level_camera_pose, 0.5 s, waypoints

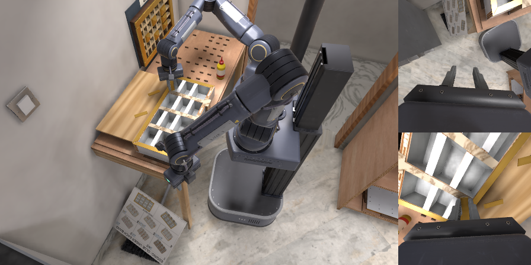R -144 932 905, -1 100 0, -97 -1 -24, 17. L -62 827 363, 0 100 1, 72 -1 69, 40. Base. Camera 1879, -1 83 56, 100 2 0
R464733476499600500403499476017 L485707341500600501572499569040 B500500500

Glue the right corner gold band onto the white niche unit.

R493733472500600500402500518012
